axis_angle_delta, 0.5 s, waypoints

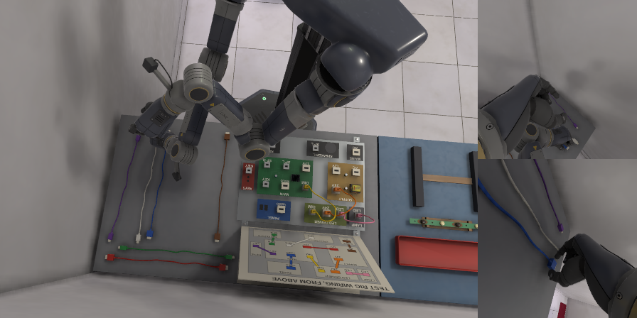R 500 -77 19, -37 -42 -83, 75 -66 0, 15, tips 15 26 124, 15 68 125, 6 43 74, -10 40 66, -22 39 60. L 537 -23 364, 26 -55 -79, -90 -43 0, 23, tips 15 -21 125, 15 -74 125, 6 -44 74, -10 -40 66, -22 -39 59. Base. Camera 495 389 1206, -14 -20 -97, -83 55 1

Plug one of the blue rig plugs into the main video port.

right position: 0.0 0.0 -0.7; rotation: 0.67 -0.70 0.24 0.1; gripper: 0.0; thumb: -0.1 0.7 0.0; index: 0.0 -0.9 0.0; middle: 0.0 0.0 0.0; ring: 0.0 0.0 0.0; little: 0.1 0.0 0.0
left position: 0.0 0.0 0.0; gripper: 2.3; thumb: 0.0 0.0 0.0; index: 0.0 0.0 0.0; middle: 0.0 0.0 0.0; ring: 0.0 0.0 0.0; little: 0.0 0.0 0.0
base: 0.0 0.0 0.0
